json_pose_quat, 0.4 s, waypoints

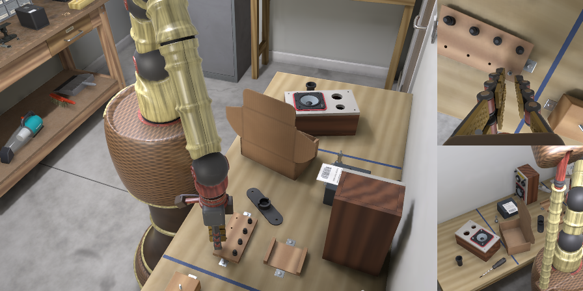R 384 -348 56, -1 0 -100, 42 -91 -1, 14. Base. Camera 692 -876 935, -35 66 -66, 91 41 -7
{"arm": {"position": [0.384, -0.348, 0.056], "rotation": [0.002, -0.976, -0.217, 0.005], "gripper": 0.014}, "base": [0.000, 0.000, 0.000]}

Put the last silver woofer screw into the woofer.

{"arm": {"position": [0.384, -0.347, 0.035], "rotation": [0.001, -0.976, -0.217, 0.004]}}
